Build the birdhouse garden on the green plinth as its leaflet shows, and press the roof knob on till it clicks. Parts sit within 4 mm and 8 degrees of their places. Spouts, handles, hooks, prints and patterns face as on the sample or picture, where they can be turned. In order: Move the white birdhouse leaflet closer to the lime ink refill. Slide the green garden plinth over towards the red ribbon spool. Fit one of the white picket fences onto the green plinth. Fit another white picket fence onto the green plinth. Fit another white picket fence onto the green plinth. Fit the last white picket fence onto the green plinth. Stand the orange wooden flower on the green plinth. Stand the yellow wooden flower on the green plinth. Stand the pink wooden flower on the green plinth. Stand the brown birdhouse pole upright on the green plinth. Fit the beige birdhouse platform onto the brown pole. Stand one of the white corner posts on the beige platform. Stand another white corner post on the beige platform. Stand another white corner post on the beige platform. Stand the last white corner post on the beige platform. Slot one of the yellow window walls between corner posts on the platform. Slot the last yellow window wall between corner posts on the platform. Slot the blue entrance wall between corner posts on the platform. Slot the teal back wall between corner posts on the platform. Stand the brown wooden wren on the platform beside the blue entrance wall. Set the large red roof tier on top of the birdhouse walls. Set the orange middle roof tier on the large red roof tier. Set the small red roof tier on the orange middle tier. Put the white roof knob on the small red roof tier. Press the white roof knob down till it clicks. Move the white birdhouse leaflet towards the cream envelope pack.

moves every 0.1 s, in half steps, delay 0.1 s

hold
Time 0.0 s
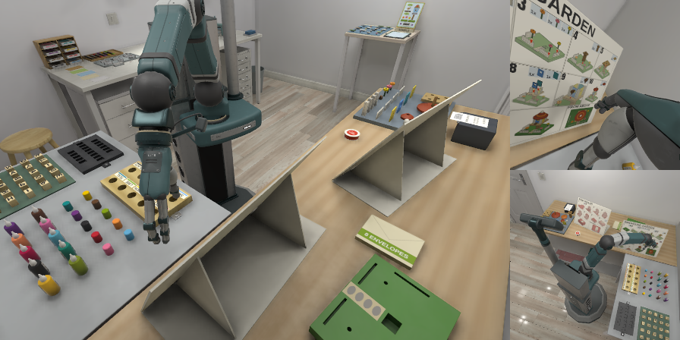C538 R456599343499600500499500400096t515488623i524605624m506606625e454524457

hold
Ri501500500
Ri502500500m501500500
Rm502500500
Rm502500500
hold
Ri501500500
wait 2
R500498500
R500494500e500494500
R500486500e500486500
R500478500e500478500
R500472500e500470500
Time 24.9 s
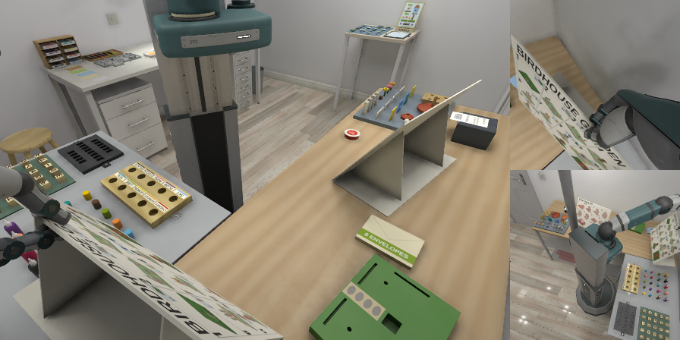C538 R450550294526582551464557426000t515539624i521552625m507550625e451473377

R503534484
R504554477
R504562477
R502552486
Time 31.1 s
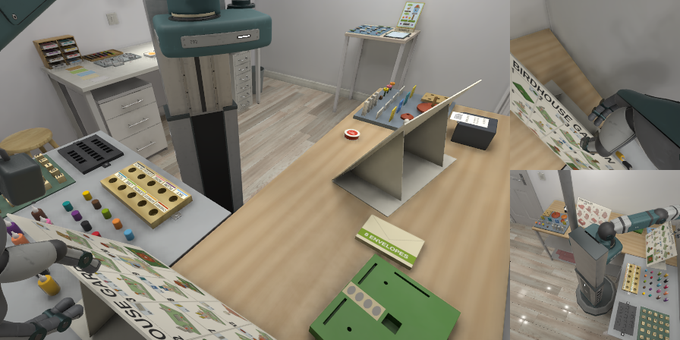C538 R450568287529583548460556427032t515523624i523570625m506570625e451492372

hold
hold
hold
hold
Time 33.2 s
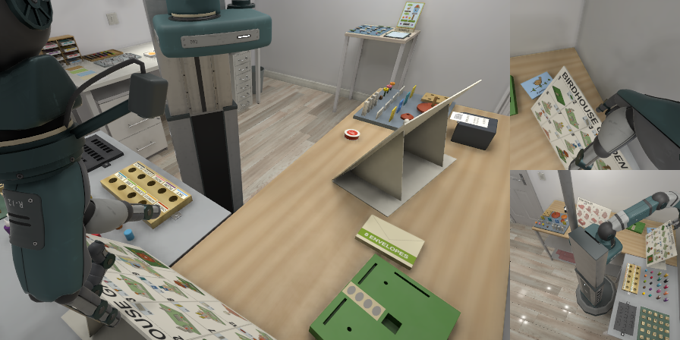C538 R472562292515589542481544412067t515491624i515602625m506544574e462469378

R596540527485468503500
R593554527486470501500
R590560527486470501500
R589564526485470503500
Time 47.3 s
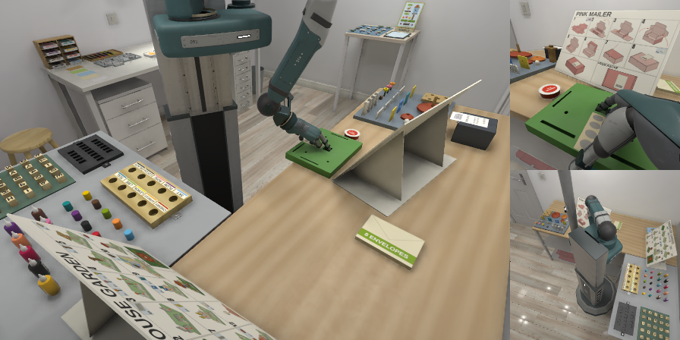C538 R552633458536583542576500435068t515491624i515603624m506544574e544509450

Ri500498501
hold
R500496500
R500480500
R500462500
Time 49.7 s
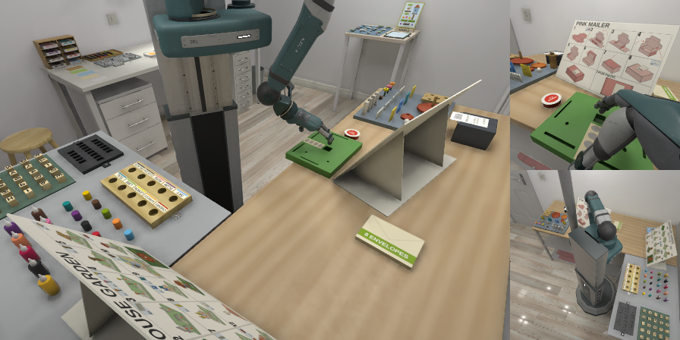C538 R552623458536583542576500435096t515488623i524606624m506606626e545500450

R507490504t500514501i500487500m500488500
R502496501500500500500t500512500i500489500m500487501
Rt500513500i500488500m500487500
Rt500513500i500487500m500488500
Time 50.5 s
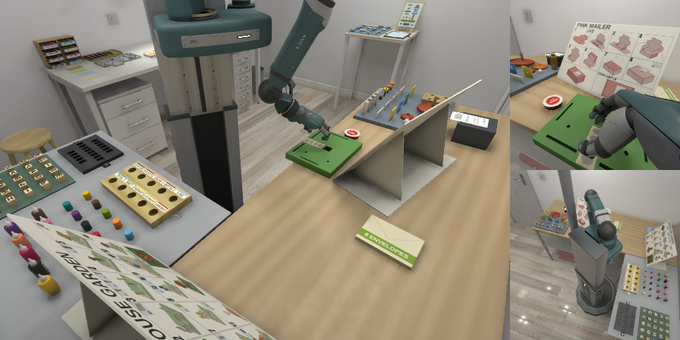C538 R553622459536583542576500435037t515521625i524571625m506574625e545498450

Rt500510500i500495500m500489500
Rt500504500i500495500m500495500
Rt500504500i500498500m500496500
Rt500502499m500499499
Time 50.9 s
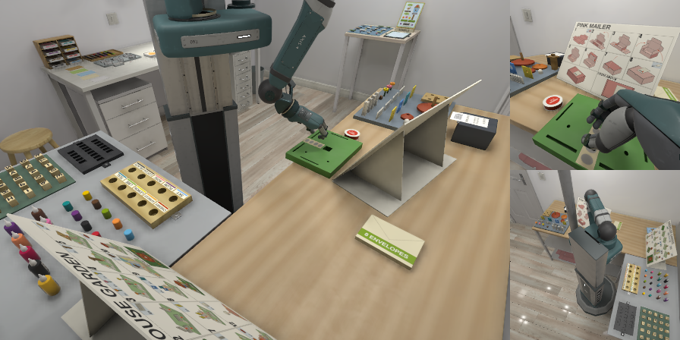C538 R553622459536583542576500435018t515530625i524562626m506563625e545498450

R507496504500498500500t500502500m500499500
R521490513501496498500t500503499i500498499m500498499
R537484524501494498500t501507498i499496499m500497499
R555478537503490497500t500501500i500501500m501500500
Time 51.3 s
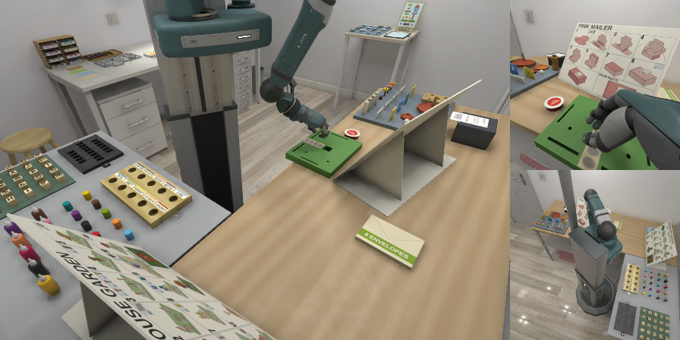C538 R556621460535583543577500436013t515532624i524560625m506561625e544495453

R570474547503488497500i500501501m500501501
R578472553503488497500
R584474559504488498500
R587478561504490498500
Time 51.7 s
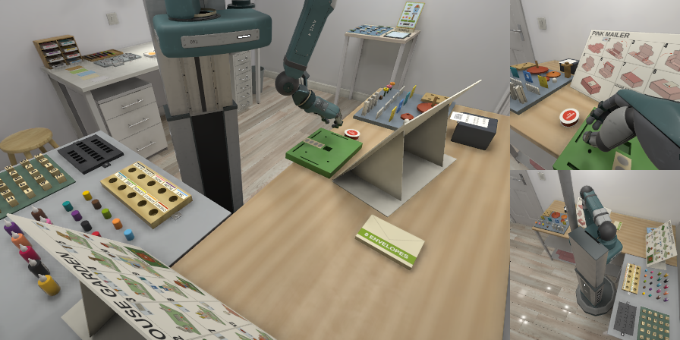C538 R571615471533581547582500443013t515533624i524561626m506561625e543487461

R587484561505490497500
R587488561504490495500
R587494561503492497500
R587496561504494498500
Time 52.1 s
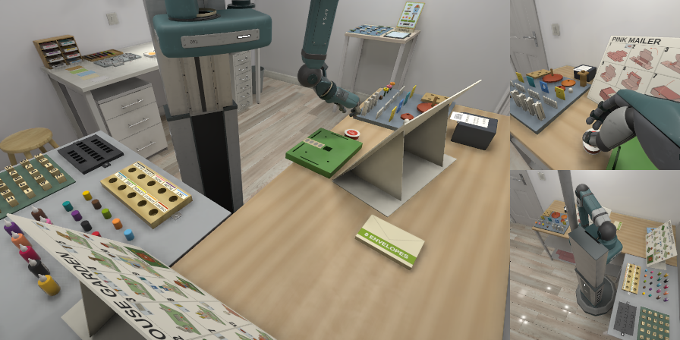C538 R590612484531579552586500449013t515533624i524561626m506561626e542485469

R587500561504494498500
R588502560504494495500
R588502560504494495500
R587504558504496498500
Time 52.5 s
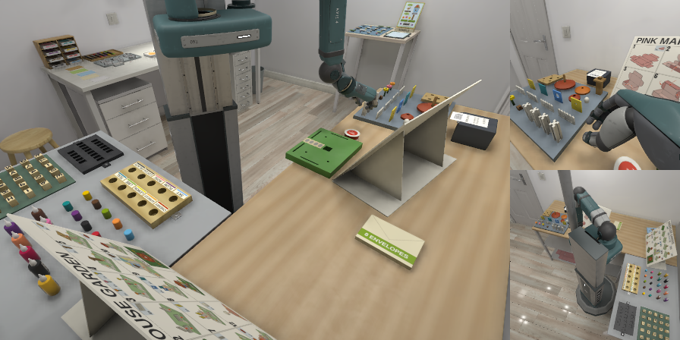C538 R608613497530577556588500453013t515533624i524561626m506561626e542490474

R579510552504496498500
R564520542
R543530529503498497500
R521532513
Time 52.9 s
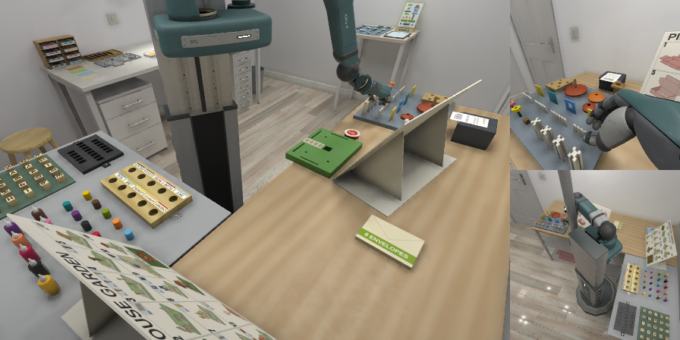C538 R624615508529576559589500455013t515533624i524561626m506561626e542501478

R506526500
R498516496
R498508496
hold
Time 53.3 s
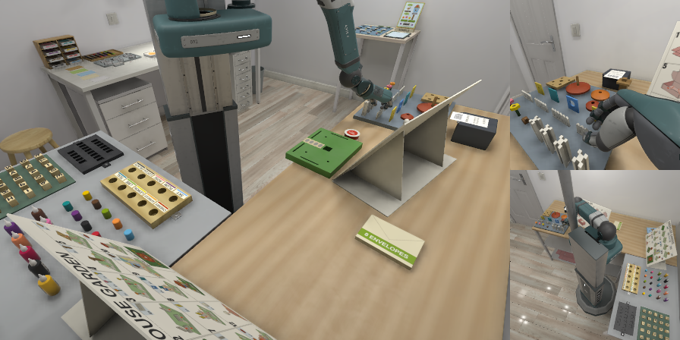C538 R625620509530575559590499455013t515533624i524561626m506561626e542506478

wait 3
R500500500
hold
hold
R505506494502502501500
R512514489502504501500
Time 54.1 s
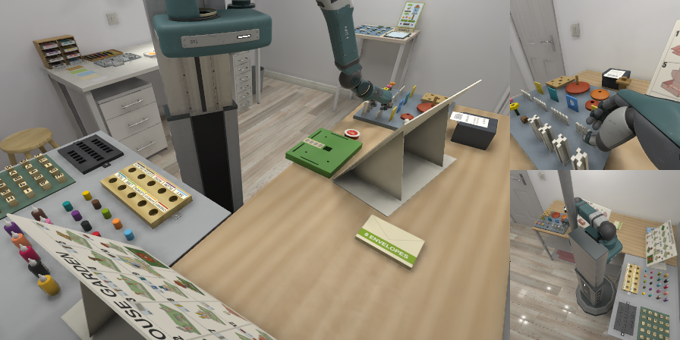C538 R626621509530575559589499455013t515533624i524561626m506561626e542507478

R511524491
R505532494
R500530497
R498522499
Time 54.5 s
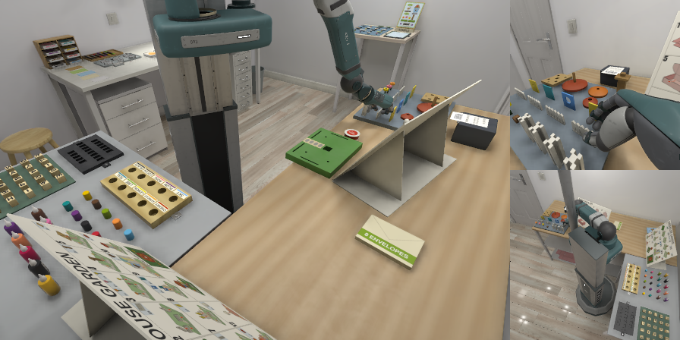C538 R627626507530575559589500454013t515533624i524561626m506561626e542513477

R500510500
hold
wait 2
Rt500505500i500493500m500495500
hold
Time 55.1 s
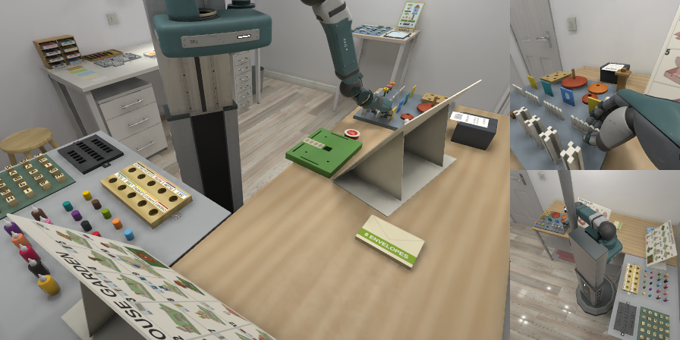C538 R627628507531575559589500454013t515533624i524560626m506561626e542515477

Ri500493499m500494500
Rt500504500i500494499m500494500
Rt500499500i500498499m500494500
Rt500503499i499497499m500499499
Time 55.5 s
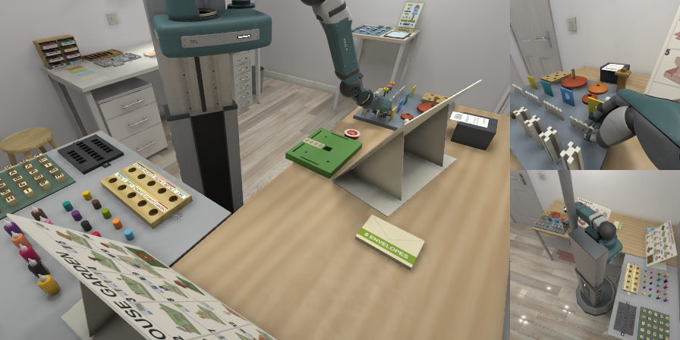C538 R627628507531575559589500454003t515536625i524554626m506554626e542515477

Rt500506498i499497499
hold
Rt501507498i499496499m500499499
hold
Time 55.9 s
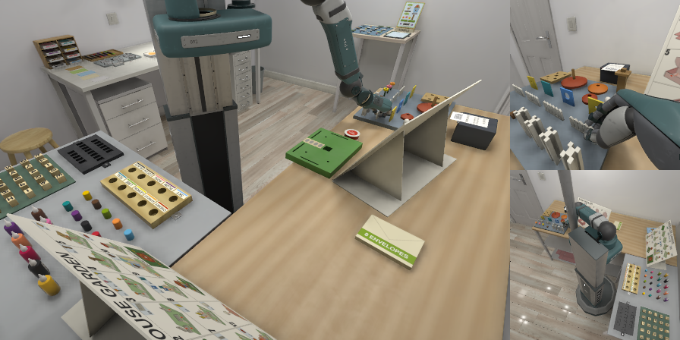C538 R627628507531575559589500454002t515537624i524554626m506553625e542515477

Ri499495498
hold
hold
R500486500
R500474500
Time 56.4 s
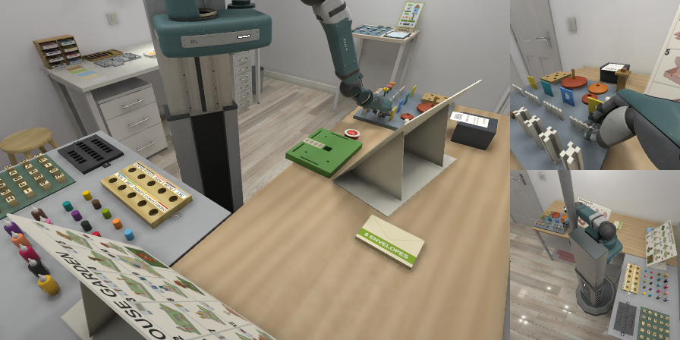C538 R627628507531575559589500454001t515537624i524554626m506553624e542514477

R500472500
R499478502
R497488500
R500492500
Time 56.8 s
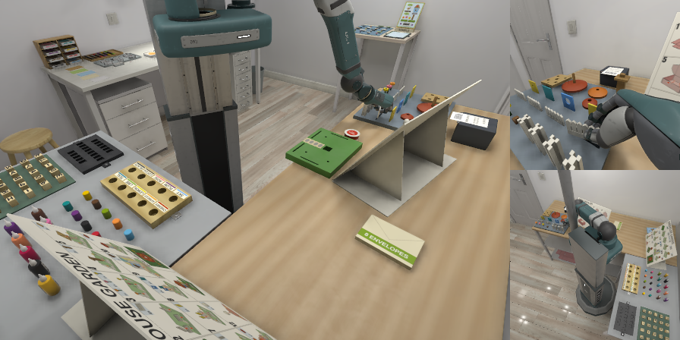C538 R627623507531575559589500454001t515538624i524553625m506554625e542509477

R500496500
hold
Ri499497499m500497499
hold
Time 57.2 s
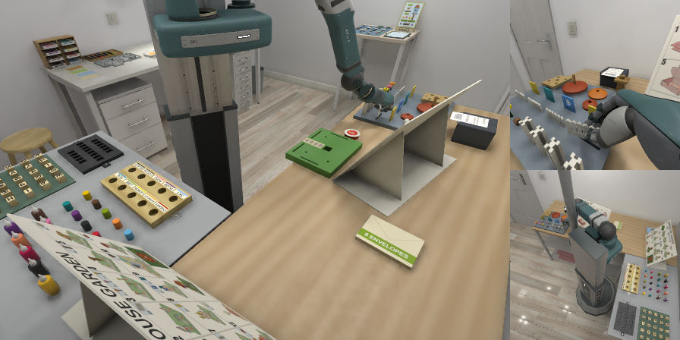C538 R627622507531575559589500454001t515538624i524553625m506554625e542508477

hold
R500480494
R499460483500502500500
R500446460500506500500
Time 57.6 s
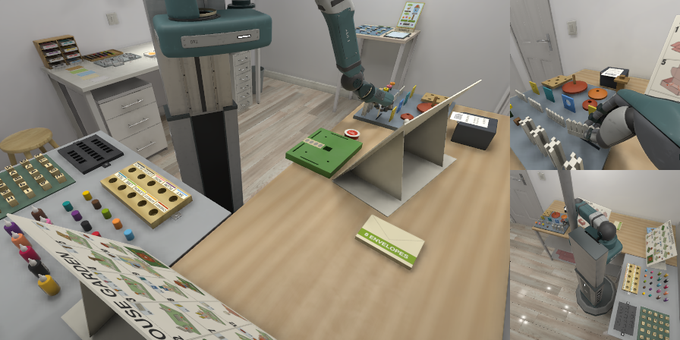C538 R627620506531575559588500453001t515538624i524553626m506553625e543504476

R501444438500510500500
R501440419499512502500
R499438412499514502500
R497436408499514502500
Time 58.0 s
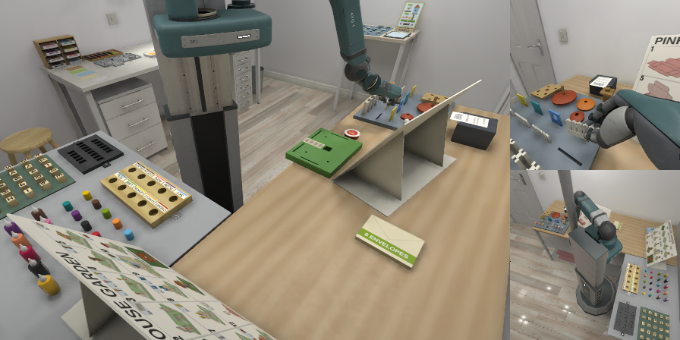C538 R627608492535575556585500447001t515538624i524553626m506553625e543490468

R497436405499516502500
R495436404499516502500
R495438404499516502500
R497436405499516502500
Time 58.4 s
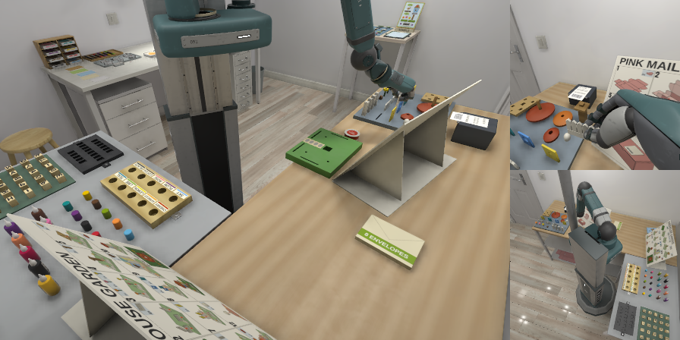C538 R627594472540576551578500438001t515538624i524553626m506553625e541476459

R498436407499516502500
R499432409499514502500
R497430411499514502500
R496426412500514500500
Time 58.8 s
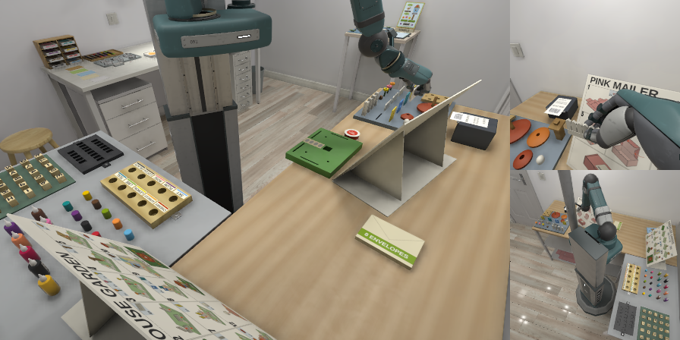C538 R627580453545577546571501429001t515538624i524553626m506553625e535464450

R496428412500514500500
R497434408499514502500
R499442402499516502500
R499452397499516502500
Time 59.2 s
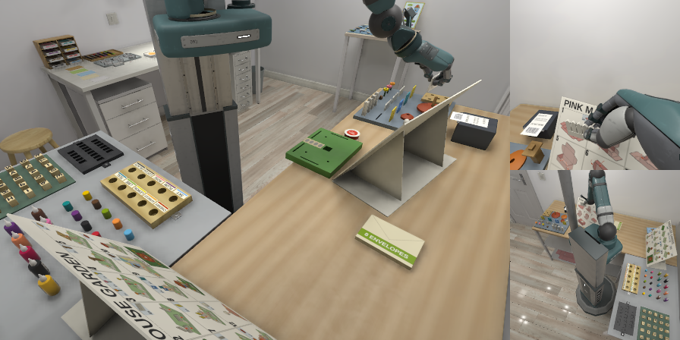C538 R626566434549577540563501422000t515538624i524553626m506553625e528455442

R497466392499518502500
R495482388499518502500
R497498387499518502500
R497516387499518502500
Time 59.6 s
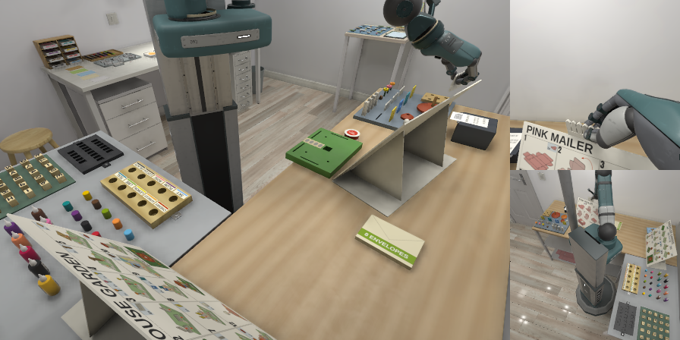C538 R626559411553578534552501415000t515538624i524553626m506553625e526454434

R495530388500516500500
R494544393500516500500
R493552397499514502500
R492556398499514502500
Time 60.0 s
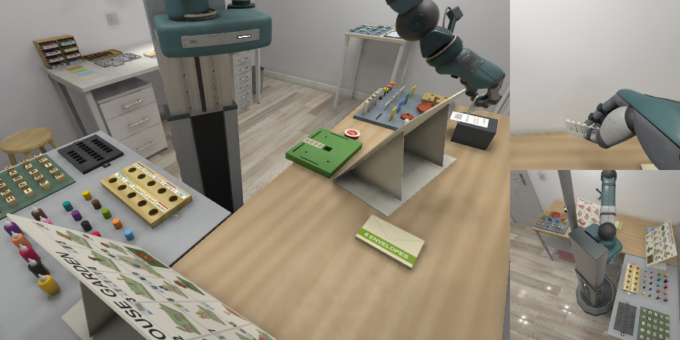C538 R626567389556578527542501409000t515538624i524553626m506553625e528464423

R493554397500514500500
R493550397500514500500
R492548398499512502500
R491540406497512500500
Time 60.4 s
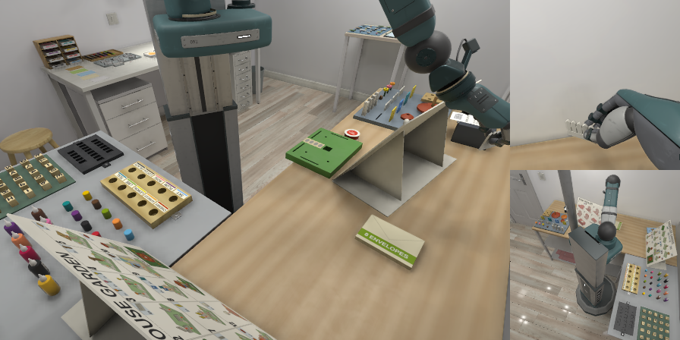C538 R625578368558579522533502406000t515538624i524553626m506553625e529478414

R492534417498510499500
R492522438500508500500
R494514461
R495506478498502499500
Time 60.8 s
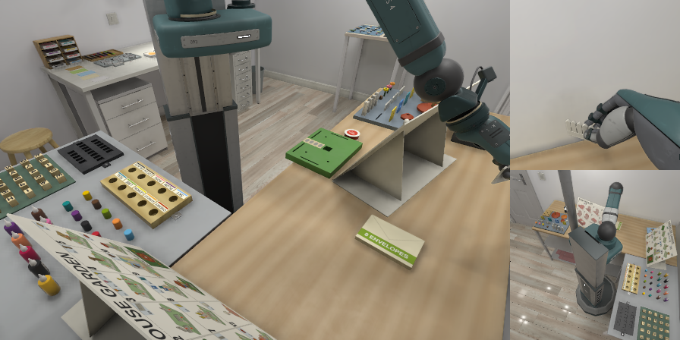C538 R624584352559579518527502404000t515538624i524553626m506553625e528487408

R496504489498502499500
hold
R500500497
hold
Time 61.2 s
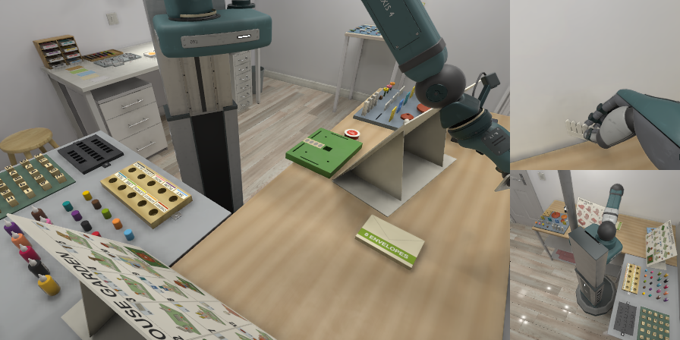C538 R624585350559579517526501403000t515538624i524553626m506553625e528488408

hold
hold
B499500498
B495500493
B490500486
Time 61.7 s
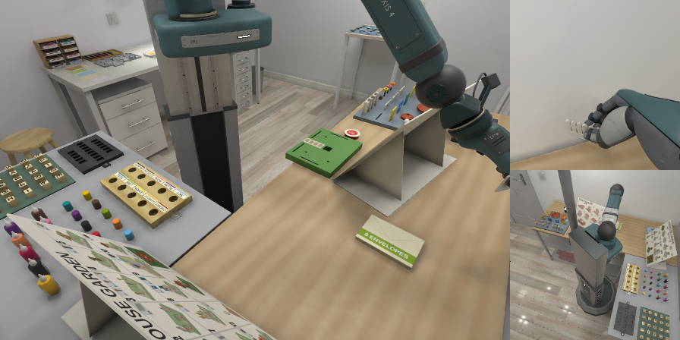C538 R623585350559579516526501403000t515538624i524553626m506553625e527488408

B484500477
R497498500 B479501469
R496498499 B474501461
B469501456
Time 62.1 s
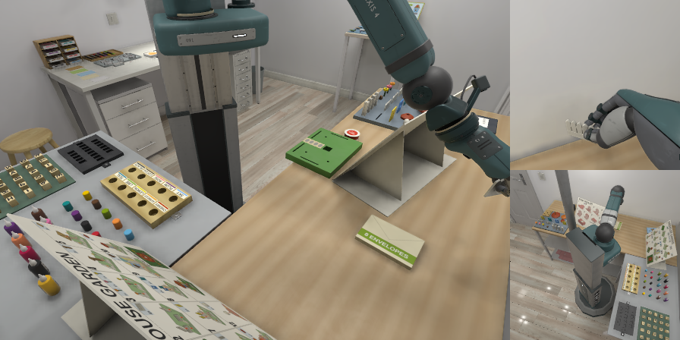C538 R611585344560579512518501402000t515538624i524553626m506553625e519488409

B464502450
B460502443
R498498499 B456502438
R498500499 B452503433
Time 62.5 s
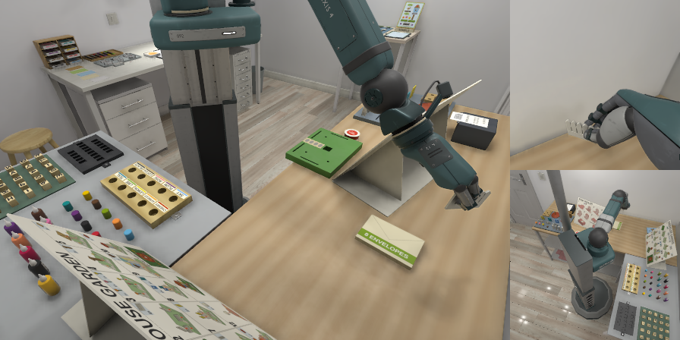C538 R585585337561579502503501400000t515538624i524553626m506553625e503488416

B449503426
B447504423
B445504421
R499500498 B443505419
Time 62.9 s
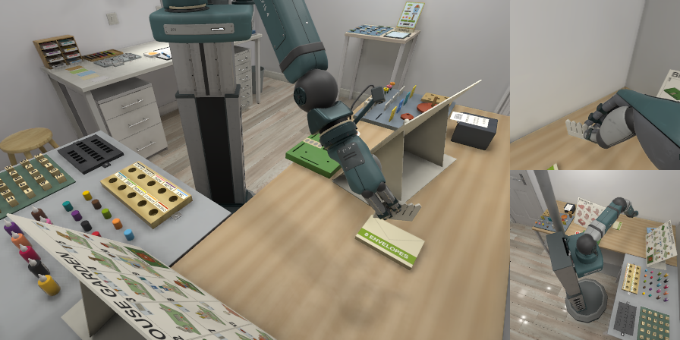C538 R547585332560579489481501402000t515538624i524553626m506553625e484488428

B441505417
B440505416
B440505416
B440505416
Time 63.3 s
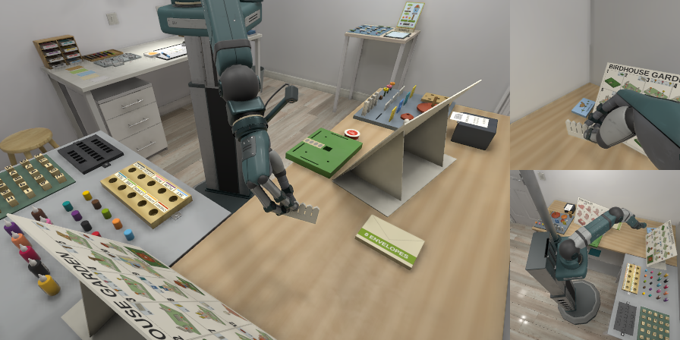C538 R504585338556579474457501410000t515538624i524553626m506553625e466488446

B441505416
B442505419
B444505421
B446504425
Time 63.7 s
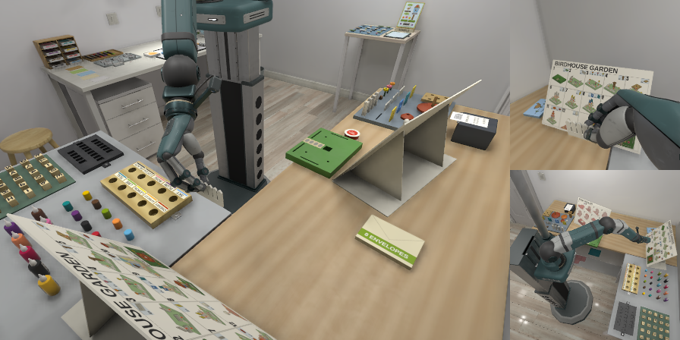C538 R463585354547579461436501423000t515538624i524553626m506553625e454488468

R500500500 B449504428
B452504432
B455504437
B459503444
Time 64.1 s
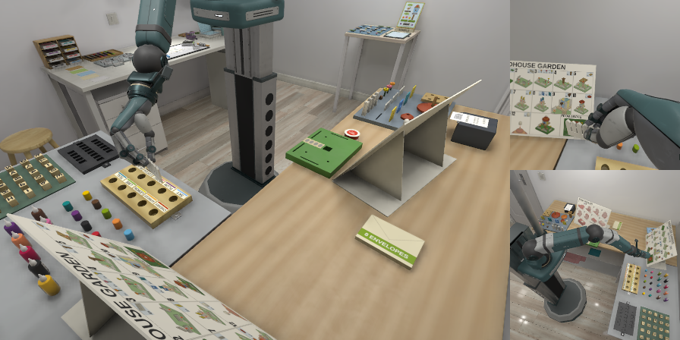C538 R432585376538579452421501439000t515538624i524553626m506553625e448488488

R502500499 B464503450
B468502456
B473502464
R500502500 B478502472
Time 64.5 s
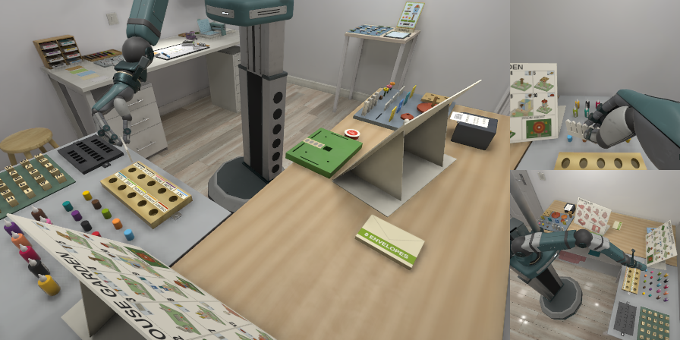C538 R414585395530579447413501451000t515538624i524553626m506553625e446488503

B483501478
R499502498 B488501486
R502500499 B494501493
R502500499 B497501498
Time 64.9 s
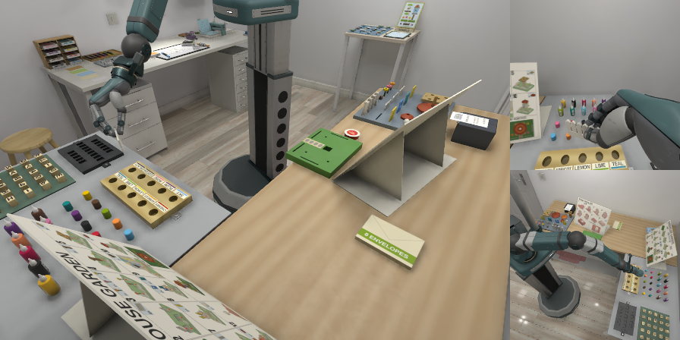C538 R409585403527579445410501457000t515538624i524553626m506553625e447488508

B493501501
B485501504
B476501510
B468500517
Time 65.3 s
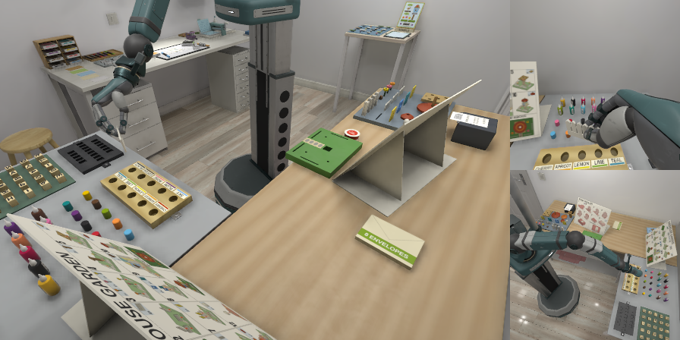C538 R411585405527579445410501457000t515538624i524553626m506553625e452488511

B460500524
R503498500 B453499527
R503498500 B446498530
B441498531
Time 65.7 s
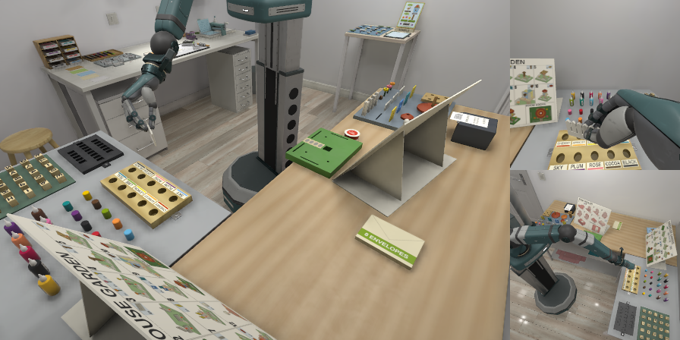C538 R435585411530579446412501453000t515538624i524553626m506553625e473488519

B436497531
B433497532
B430497532
B428497530
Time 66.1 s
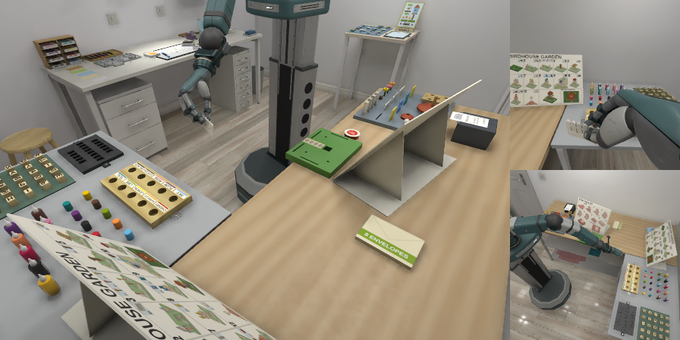C538 R473585422534579449416501446000t515538624i524553626m506553625e502488532

B427496530
B427496529
B429497526
B431497524
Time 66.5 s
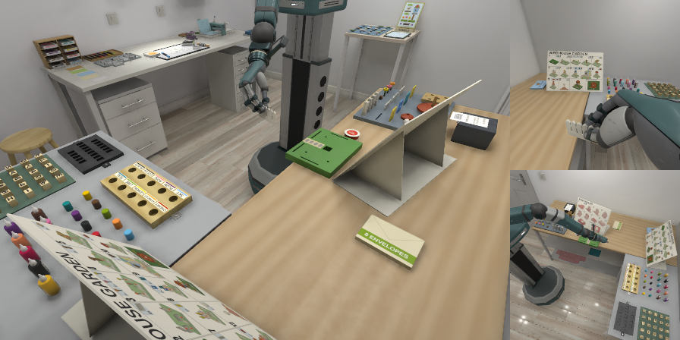C538 R514585437538579452421501439000t515538624i524553626m506553625e533488550

B434497523
R500500500 B439497521
B444498518
R496500500 B450498516
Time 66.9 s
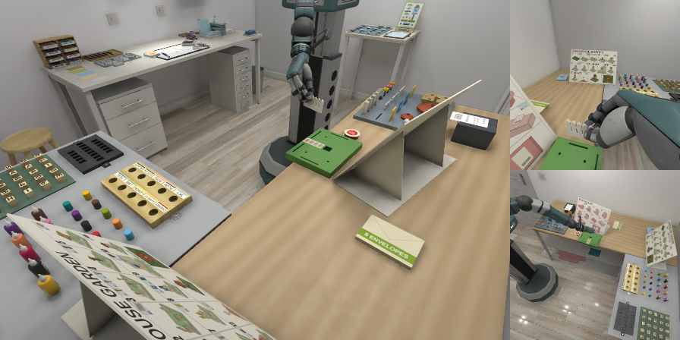C538 R548585454542579455426501433000t515538624i524553626m506553625e558488567

B457498513
B464498511
B472499507
B480499504
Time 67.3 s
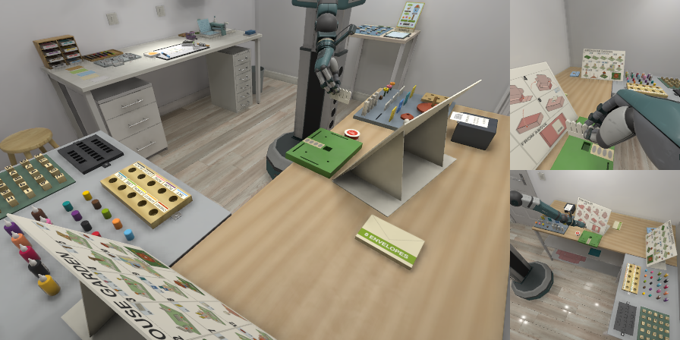C538 R569585466543579457429501430000t515538624i524553626m506553625e572488579

B489499502
hold
hold
hold
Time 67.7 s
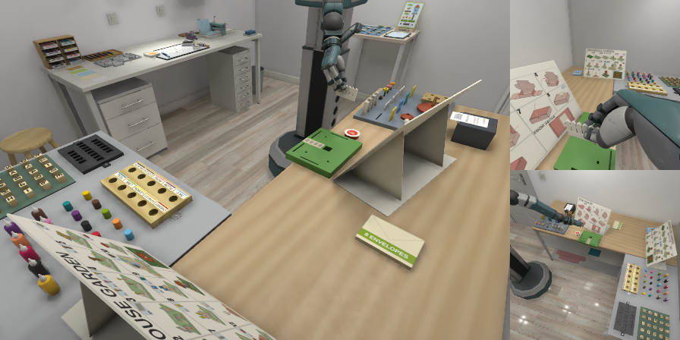C538 R571585469544579457429501430000t515538624i524553626m506553625e574488581

hold
hold
hold
hold
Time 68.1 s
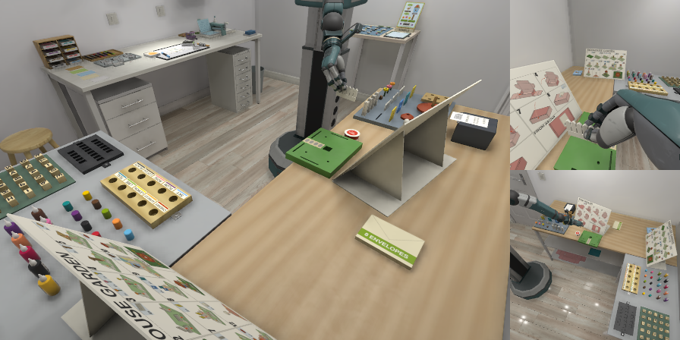C538 R572585469544579457429501430000t515538624i524553626m506553625e574488581

hold
B500500500
R500506500e500506500
R500518500e500518500
R500534500e500534500
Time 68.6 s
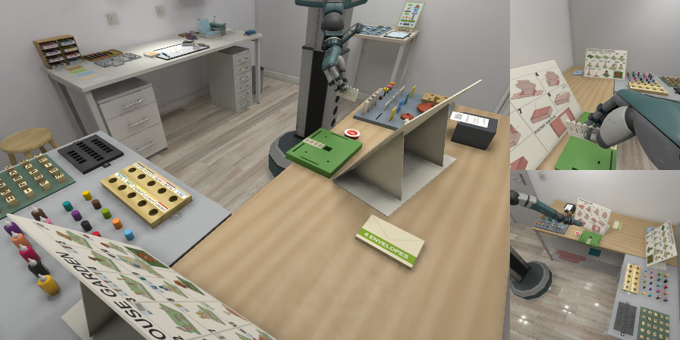C538 R572586469544579457429501429000t515538624i524553626m506553625e574490581

R500546500e500546500
R500554500e499554498
R500552500e499552498
R500544500e500544500
